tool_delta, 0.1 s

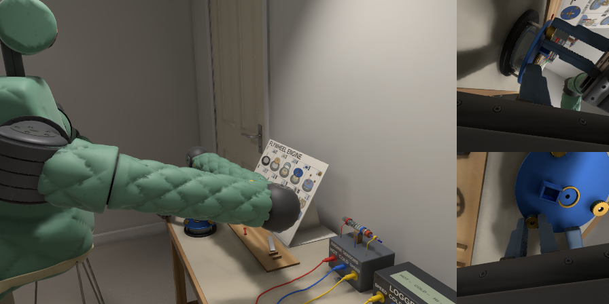R -129 562 1239, 0 100 0, -56 0 -83, 17. L -184 565 1213, 80 32 -51, 35 -93 -2, 0. Base. Camera 615, -1 26 97, 100 5 0

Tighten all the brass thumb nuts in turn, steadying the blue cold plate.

R500501500500500500515 L501497501501500500500 B500500500
